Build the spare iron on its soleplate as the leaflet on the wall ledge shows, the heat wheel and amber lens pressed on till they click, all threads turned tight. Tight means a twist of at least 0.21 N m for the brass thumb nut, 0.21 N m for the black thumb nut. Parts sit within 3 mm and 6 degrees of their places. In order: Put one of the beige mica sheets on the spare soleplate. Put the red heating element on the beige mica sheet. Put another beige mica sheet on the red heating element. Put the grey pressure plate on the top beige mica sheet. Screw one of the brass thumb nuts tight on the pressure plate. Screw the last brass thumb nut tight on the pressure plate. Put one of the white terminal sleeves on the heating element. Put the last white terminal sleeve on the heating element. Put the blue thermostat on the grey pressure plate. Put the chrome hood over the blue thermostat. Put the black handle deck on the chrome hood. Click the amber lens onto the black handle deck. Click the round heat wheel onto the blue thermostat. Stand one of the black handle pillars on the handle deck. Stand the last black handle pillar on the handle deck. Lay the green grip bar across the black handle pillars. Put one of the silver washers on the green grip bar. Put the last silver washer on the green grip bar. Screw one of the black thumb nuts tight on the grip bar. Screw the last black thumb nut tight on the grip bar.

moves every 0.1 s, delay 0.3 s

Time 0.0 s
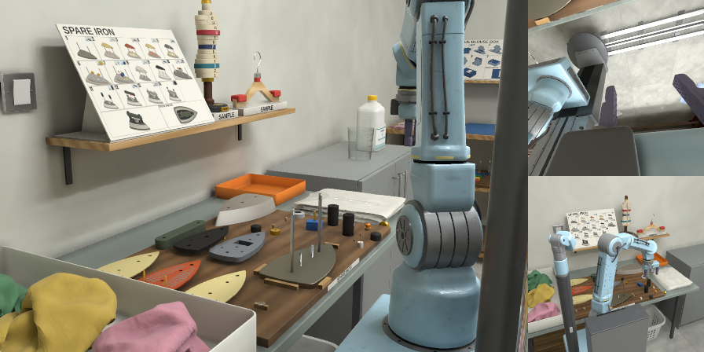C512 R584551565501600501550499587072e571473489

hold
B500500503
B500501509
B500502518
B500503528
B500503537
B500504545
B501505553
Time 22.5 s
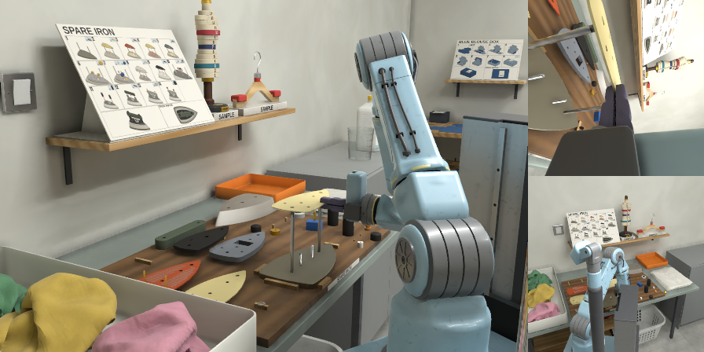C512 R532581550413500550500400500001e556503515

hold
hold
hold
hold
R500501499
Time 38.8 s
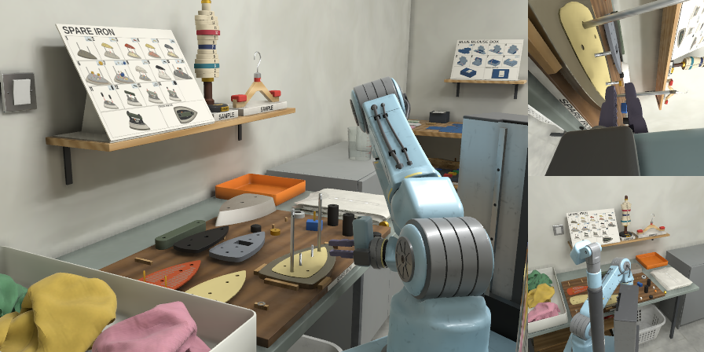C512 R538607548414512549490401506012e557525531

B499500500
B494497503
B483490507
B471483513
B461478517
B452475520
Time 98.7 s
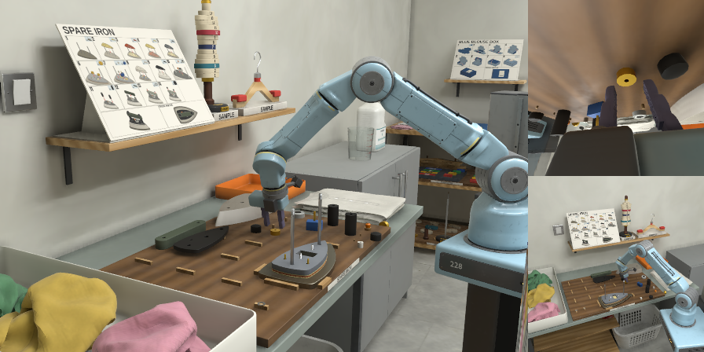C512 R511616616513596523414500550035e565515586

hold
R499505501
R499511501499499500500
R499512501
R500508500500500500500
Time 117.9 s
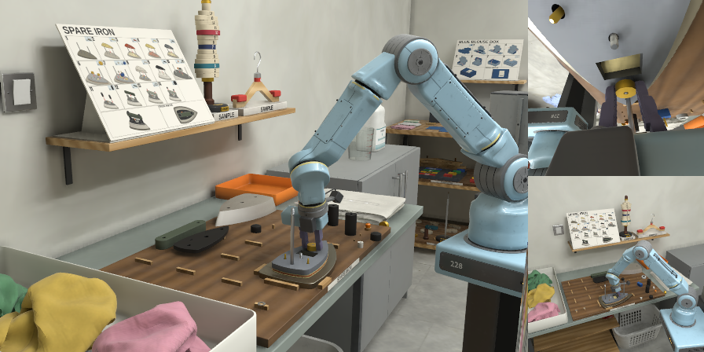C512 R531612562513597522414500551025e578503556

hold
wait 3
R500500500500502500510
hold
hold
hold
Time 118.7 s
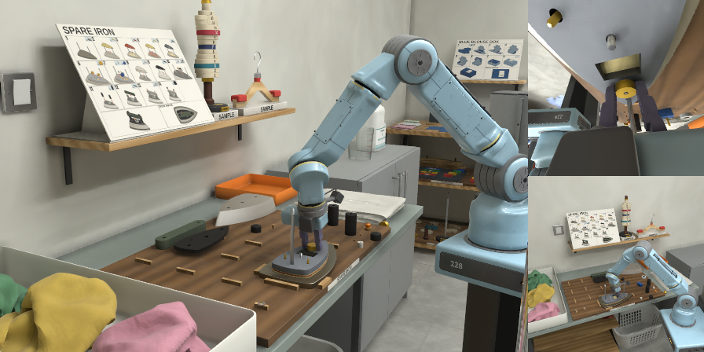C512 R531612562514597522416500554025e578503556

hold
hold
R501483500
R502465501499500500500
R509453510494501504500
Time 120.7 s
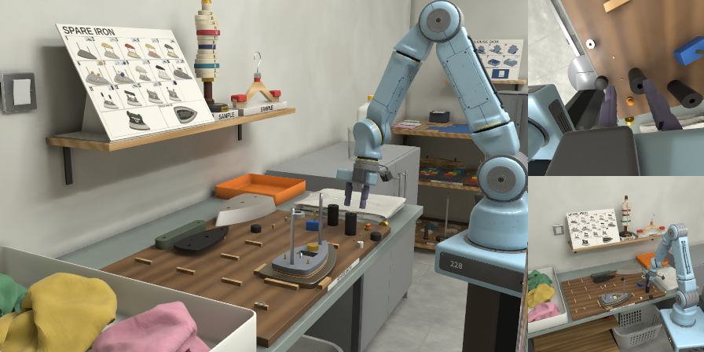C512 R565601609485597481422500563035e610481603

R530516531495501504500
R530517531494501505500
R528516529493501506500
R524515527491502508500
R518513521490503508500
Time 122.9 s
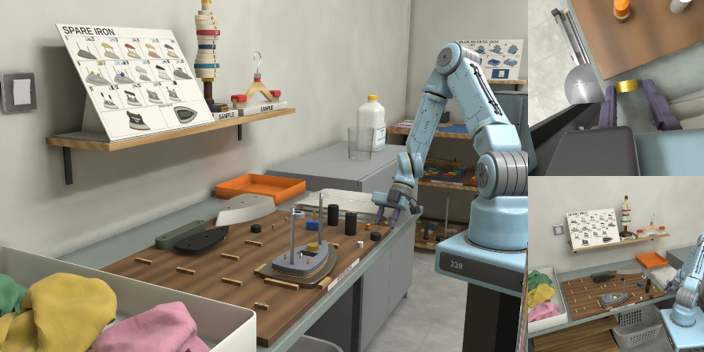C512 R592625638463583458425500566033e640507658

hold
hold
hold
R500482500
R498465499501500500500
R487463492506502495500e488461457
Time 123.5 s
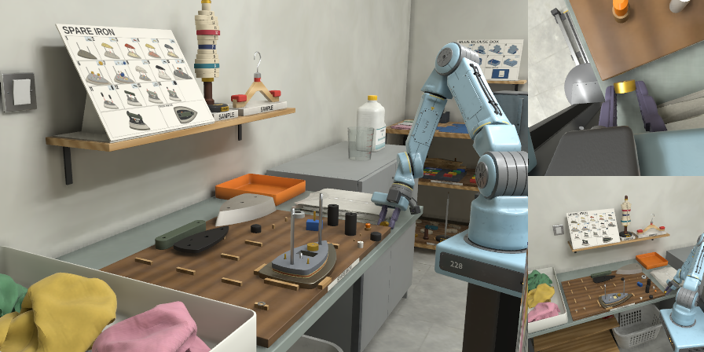C512 R592625638464583458425500566025e640507658

R474470487510504490500e473464452
R469476485512505488500e465469449
R473484488511505489500e465478455
R477491492510504491500e468487463
R478493494509504491500e470491467
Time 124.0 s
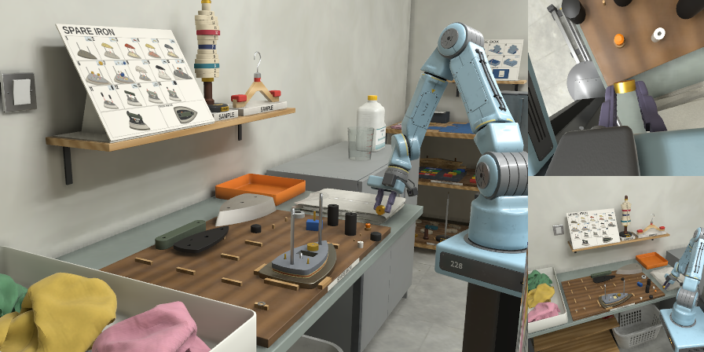C512 R587611635469589466427500568025e635491641

R479493494509504491500e471493467
R478494494509504490500e472496468
R478495494509504490500e473500471
R478496493509504489500e473502473
R478496493509505489500e474504477
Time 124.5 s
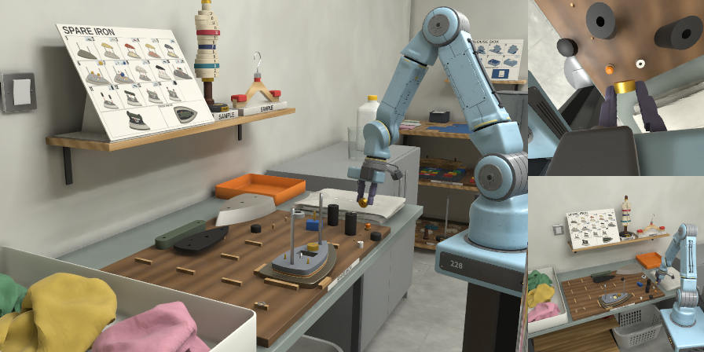C512 R573604631484598486433500574025e617484620

R478496494509505489500e475506481
R474497491510505486500e470511482
R468497485513506482500e461518481
R465498480515508478500e453526476
R469502475516508476500e448533471
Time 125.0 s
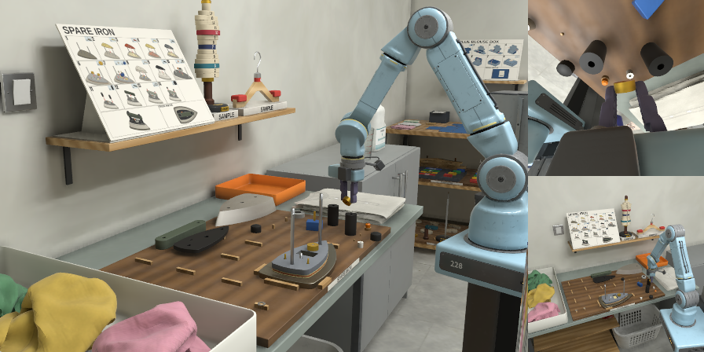C512 R561602627504600503439500579025e603485607

R473506470515508475500e446540466
R478511465514509475500e447547461
R483518462513509474500e449557453
R489523467511508475500e455562455
R494527479509507478500e464560471
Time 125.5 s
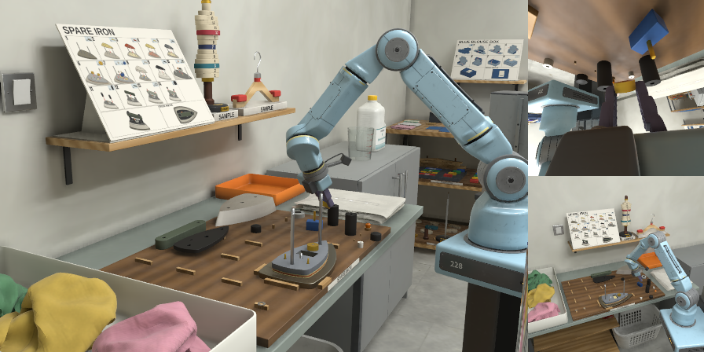C512 R545601618540589523450500586025e578500593

R498524491506506484500e475547488
R500513498
hold
hold
hold
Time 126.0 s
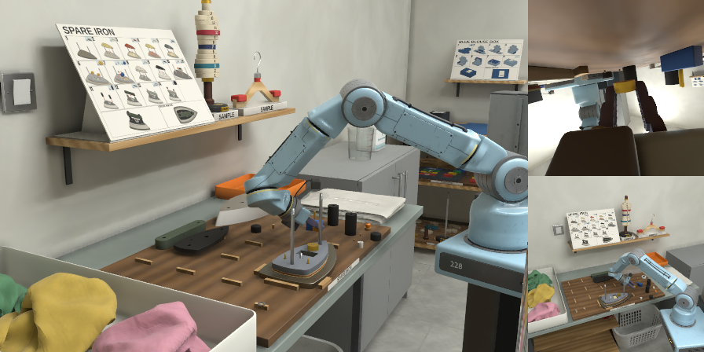C512 R538613602578555530465500594025e556530575

hold
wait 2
R500501500
R500503501
R500505501
R500506501500500501500
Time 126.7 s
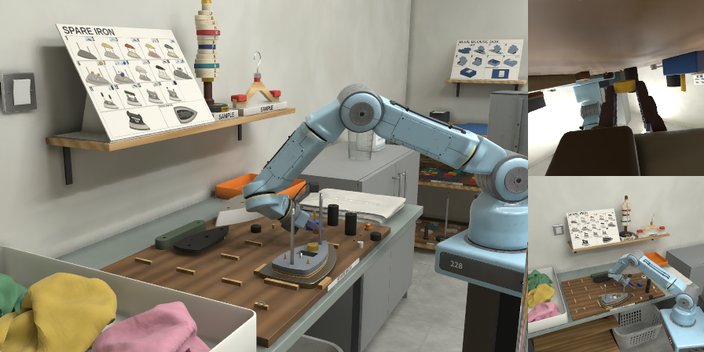C512 R538614602579554529465500594025e555531575

R500506501
R500506501499500501500
R499506500
R500505500
R500505500
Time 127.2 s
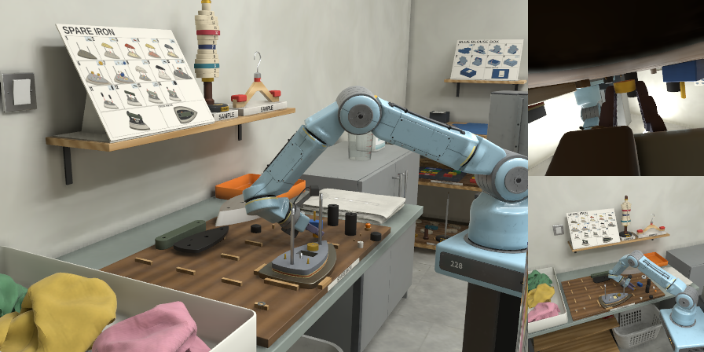C512 R538617602579555529465500594025e555532575

R500504500
R500503500
R500500500
hold
hold
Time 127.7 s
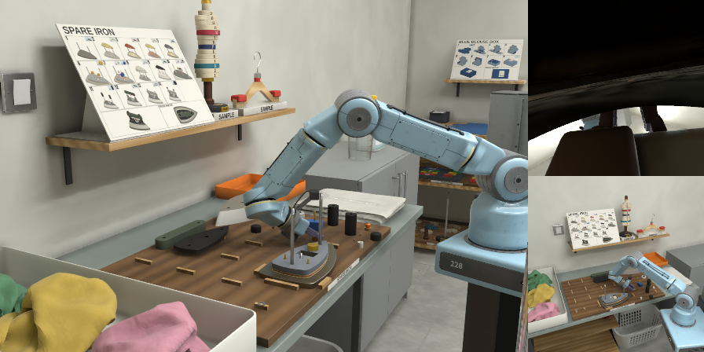C512 R538620602578555529465500594025e554534576

hold
hold
hold
hold
R500500501500500500511
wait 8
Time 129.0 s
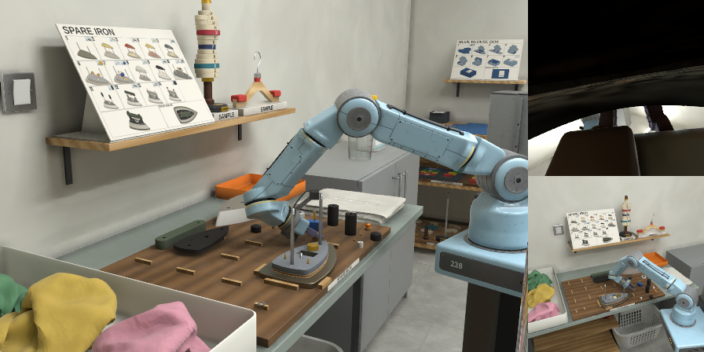C512 R538619602578555529465500594034e554534576

hold
R500484498
R501470497499500502500
R502477498495500513500e519460519
R501492500491500525500e528450541
R501499501489501529500e531453541
R500501499489501529500
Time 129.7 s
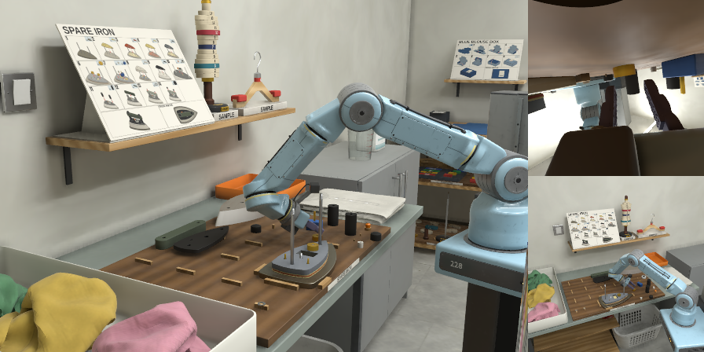C512 R538615602578556529465500594036e556529575

R498503499489501529500
R498504500490500528500
R498504500490500528500
R498503500490500527500
R497503501490500527500
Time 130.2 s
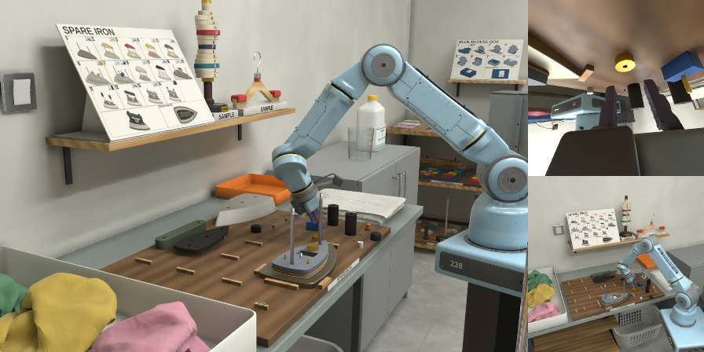C512 R538612602540591514466500594036e572505592

R497504500490500527500
R498504500490501526500
R498503500491500524500
R498504501492500521500
R498503500495500514500
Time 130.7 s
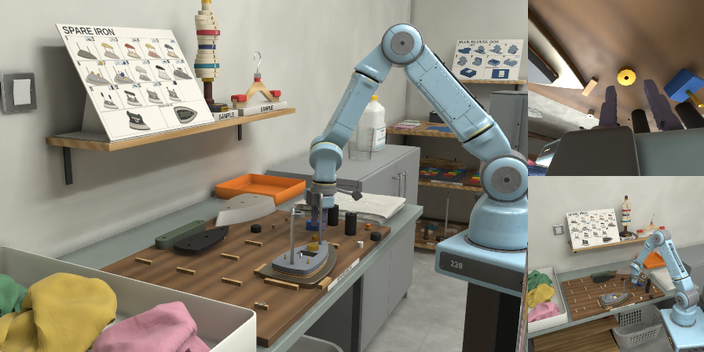C512 R537614601490599496465500594036e586495604

hold
hold
hold
hold
hold
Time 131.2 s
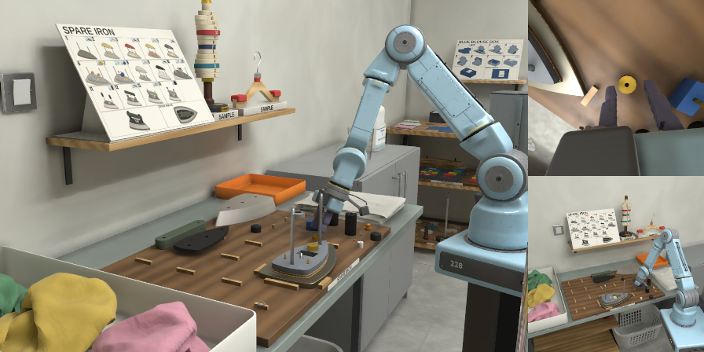C512 R537615601461591486466500594036e592496618

hold
R500506500
R499512500
R499512500
R500509500
R500506501
R500503501499500500464
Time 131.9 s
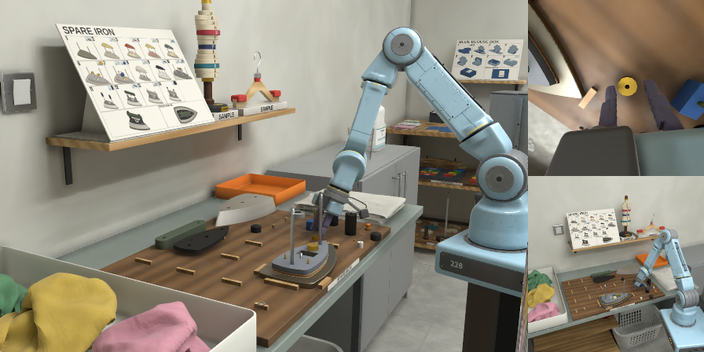C512 R537617601461591486466500594036e590498618

R500501501
hold
hold
hold
hold
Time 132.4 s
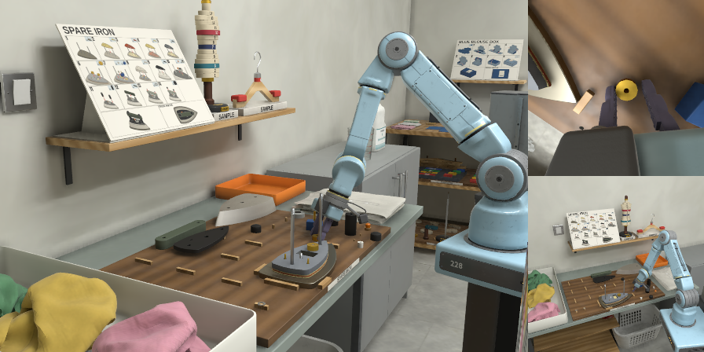C512 R536621602461591485466501594028e588500620

hold
hold
R500483500
R497466497
R487458483
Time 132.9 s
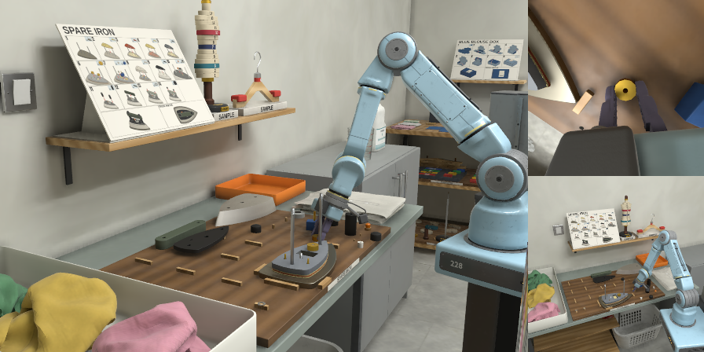C512 R536621602461591485466501594025e588500620

R475458467
R470457461
R473457464
R474459464
R478463461
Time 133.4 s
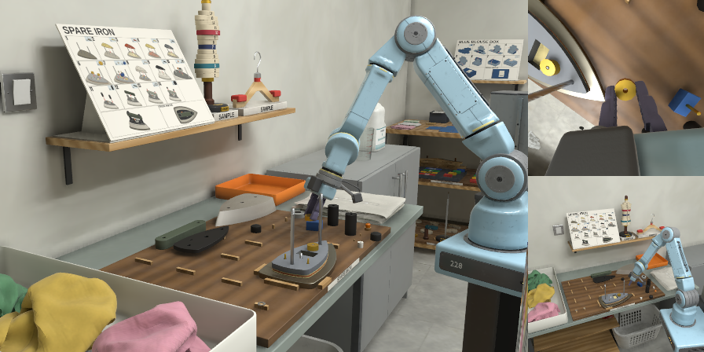C512 R529602592461591485466501594025e596491612

R488472454
R497483448
R505504449
R508524453
R504540462501500500500
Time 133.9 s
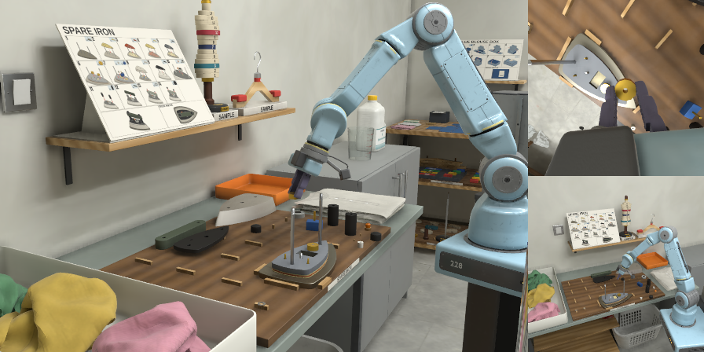C512 R518583570461591485466501594025e599484594

R499547472
R497544481
R497534488
R499518494
R500506498
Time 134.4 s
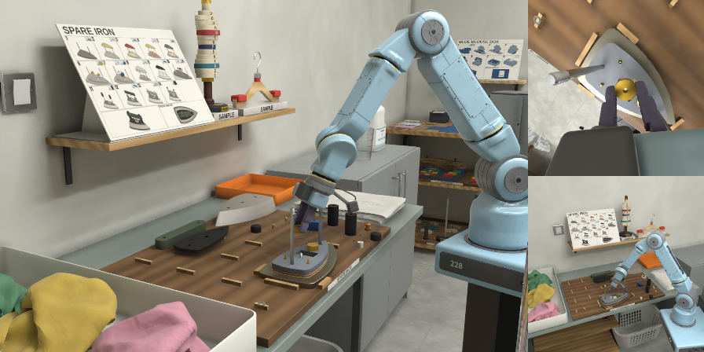C512 R520597550461591485466500594025e590489575

hold
hold
hold
hold
hold
R501500501
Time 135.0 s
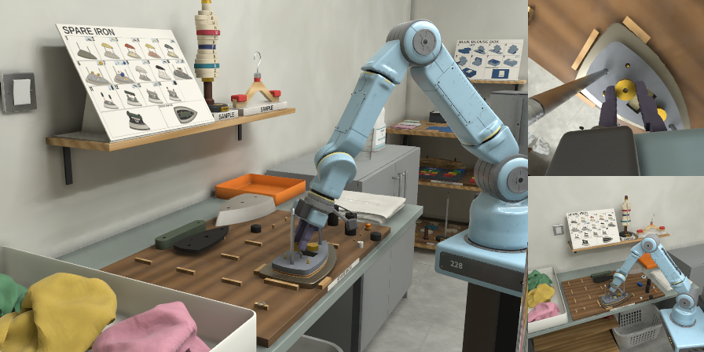C512 R519607546460591485466500594025e584494569

R503501502
R504502502
R504502502
R503503501
R501505501
R500506500
R500506500
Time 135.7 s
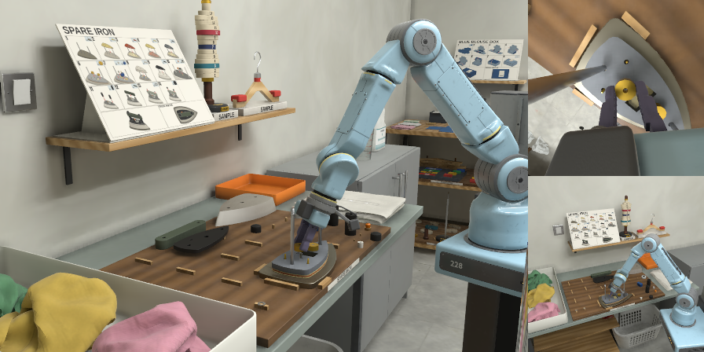C512 R520608547460591485466500594025e584494569

R501505500
R500499500
hold
hold
hold
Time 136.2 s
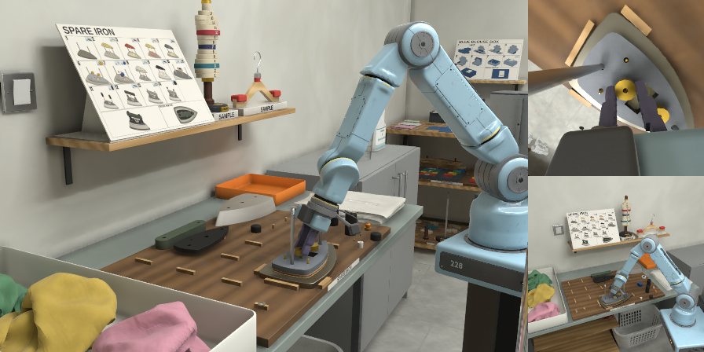C512 R521610547460591485466500594025e582496569

hold
hold
R500498500
R500497500
hold
R500499500
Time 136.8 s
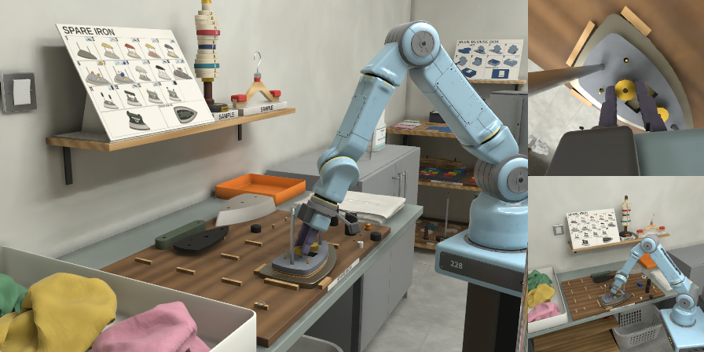C512 R521610547460591485466500594025e583495569

hold
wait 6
R501501499
R501504499
R500505500
R500506501
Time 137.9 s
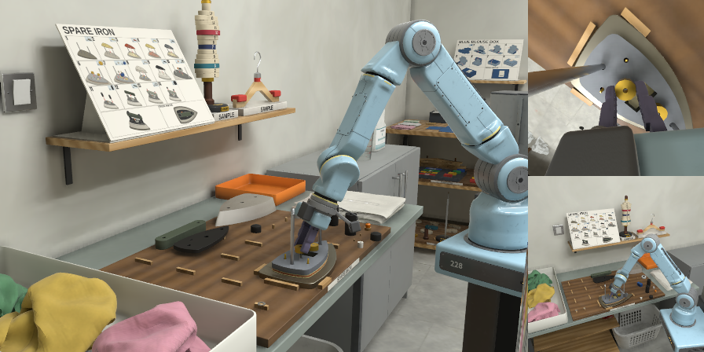C512 R521609547460591485466500594025e583495569

R500506500
R500505500
R500500500
hold
hold
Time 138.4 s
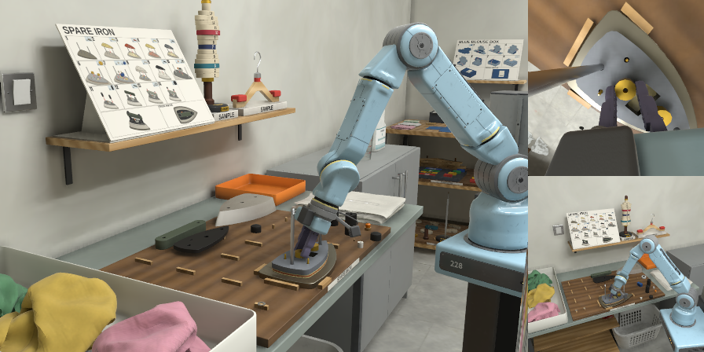C512 R521611547461591485466500594025e582496568

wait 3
R500500500500501500500
R499500500500509500500
R498500500500517500500
R498500500500522500500
R498500500501523500510
R499500500500514500504
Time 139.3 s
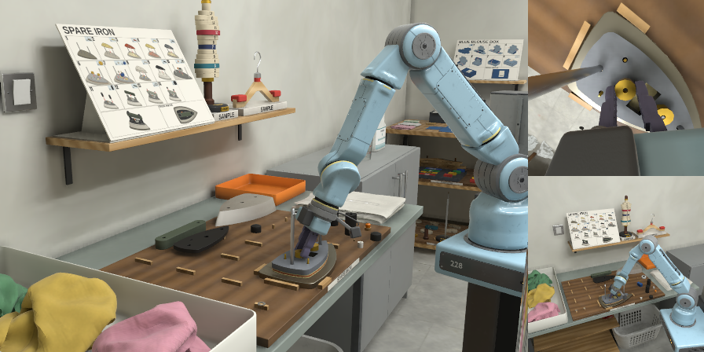C512 R520611547459591489474500597025e582496566

R499500500500505500500
R499500501
R499500501
R493500502
R488499502
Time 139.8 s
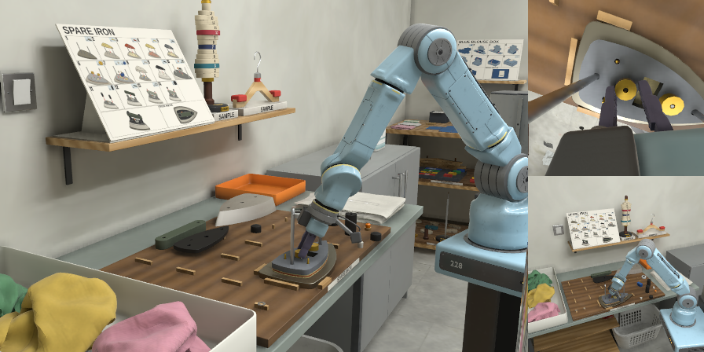C512 R520611547458591499500501600029e586497551

R489500498500498500500
R495500493500495500500
R513501494500494500500
R528501500500494500500
R524501505500494500500
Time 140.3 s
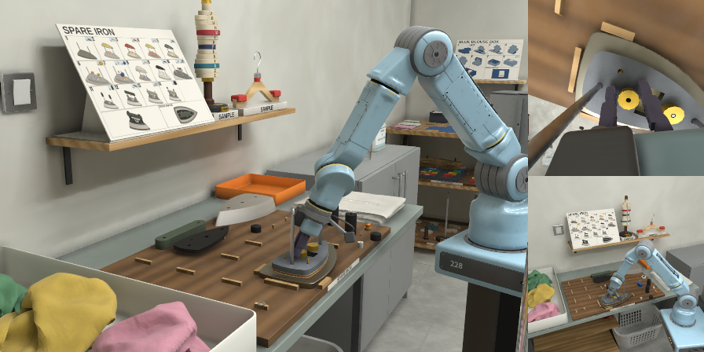C512 R516611546458591499498501600029e584498552

R507501507500494500500
R485501504500494500500
R473500497500494500500
R478501493500494500500
R496501492500495500500
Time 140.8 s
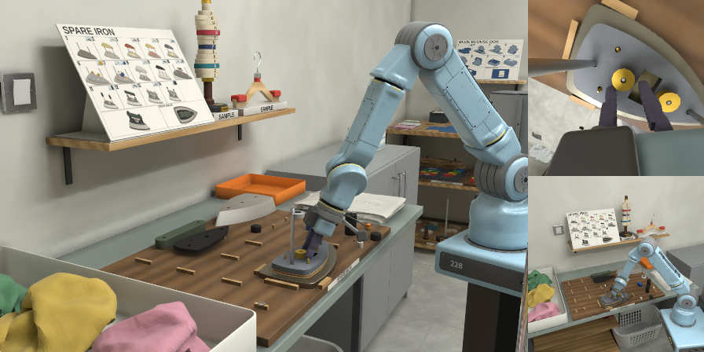C512 R523612547458591494486500599029e586496556

R517499496500494500500
R530499501500493500500
R522499509500494500500
R505500509500494500500
R484501502500494500500
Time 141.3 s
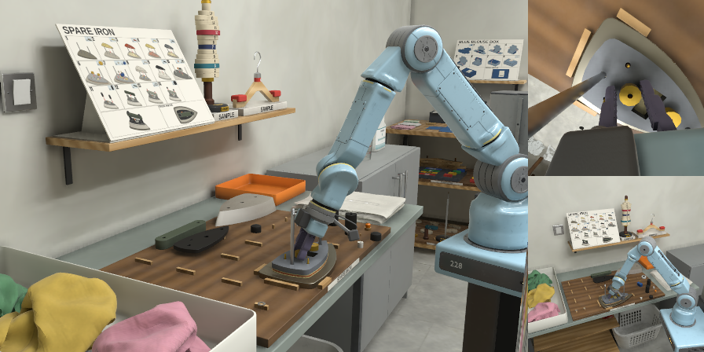C512 R521612546459591489476500597030e582497561

R473501492500495500500
R480501490
R497500491
R517499498
R528500508
